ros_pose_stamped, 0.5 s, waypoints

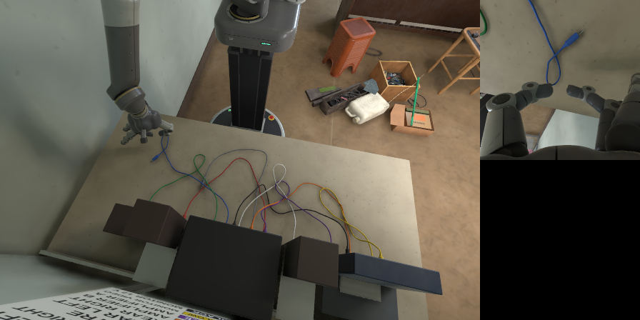R 468 -294 75, -9 -6 -99, 31 -95 2, 22, tips 0 -24 157, 30 125 157, 0 22 160, -30 122 159. Base. Camera 876 158 863, -42 -10 -90, -22 98 0
pose: {position: {x: 0.4684, y: -0.2935, z: 0.0751}, orientation: {x: 0.986, y: 0.155, z: -0.050, w: 0.020}}
gripper: {position: 0.0224}
thumb: {thumb_x: 0.0000, thumb_y: -0.0242, thumb_z: 0.1575}
index: {index_x: 0.0303, index_y: 0.1248, index_z: 0.1567}
middle: {middle_x: 0.0000, middle_y: 0.0215, middle_z: 0.1601}
ring: {ring_x: -0.0303, ring_y: 0.1222, ring_z: 0.1593}
base: {forward: 0.0000, left: 0.0000, turn_left: 0.000}

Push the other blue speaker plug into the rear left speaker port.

pose: {position: {x: 0.4838, y: -0.2895, z: 0.0959}, orientation: {x: 0.908, y: 0.402, z: -0.092, w: 0.067}}
gripper: {position: 0.0226}
thumb: {thumb_x: 0.0000, thumb_y: -0.0247, thumb_z: 0.1578}
index: {index_x: 0.0303, index_y: 0.1254, index_z: 0.1560}
middle: {middle_x: 0.0000, middle_y: 0.0214, middle_z: 0.1602}
ring: {ring_x: -0.0303, ring_y: 0.1253, ring_z: 0.1562}
base: {forward: -0.0001, left: 0.0000, turn_left: 0.000}
